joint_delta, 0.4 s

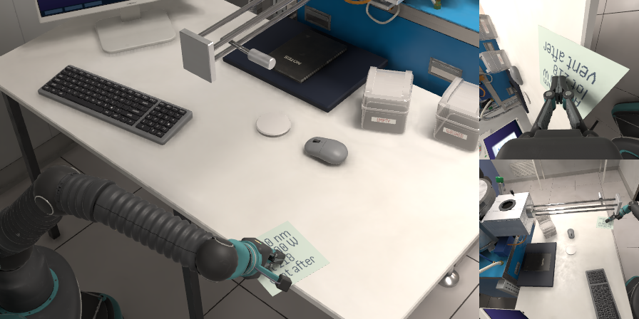R joints 124 34 62 48 79 2, -173 -660 16, 54 -51 -67, -49 45 -75, 0. Torso joints 131. Camera -1168 -595 1218, 74 0 -68, -4 -100 -4

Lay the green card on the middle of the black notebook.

R547434622613454436520
